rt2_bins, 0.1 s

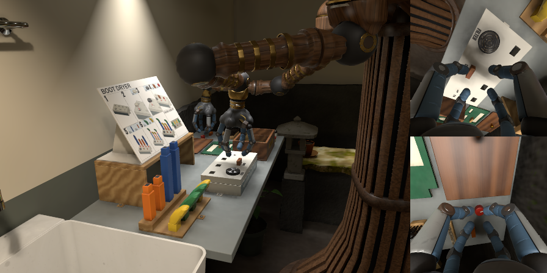R 762 -550 55, 12 -5 -99, 60 -79 11, 37, tips 0 -28 179, 28 0 179, 0 29 179, -28 0 179. L 465 25 138, 8 -5 -100, 32 95 -2, 69, tips 0 45 179, 44 0 179, 0 -44 179, -44 0 179. Base. Camera 237 1239 555, 27 -92 -28, -96 -27 -3

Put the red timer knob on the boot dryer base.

0 130 127 124 131 137 128 205 128 128 128 128 128 128 128 128 128 128 128 128 132 130 132 127 121 115 164 128 128 128 128 128 128 128 128 128 128 128 128 128 128 128
